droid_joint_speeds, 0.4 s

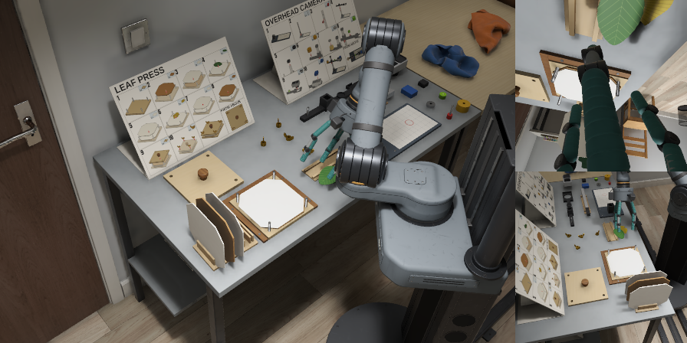R joints 4 94 38 118 14 59 -59, 296 -250 892, 43 30 -85, -87 -10 -48, 90. Torso joints 758. Base. Camera 376 953 2057, 6 -70 -71, -100 -9 1

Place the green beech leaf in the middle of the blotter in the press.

[-0.18, 0.25, -0.29, 0.28, 0.16, -0.69, 1.10, 0.30, 0.000, 0.000, 0.000, 0.000]
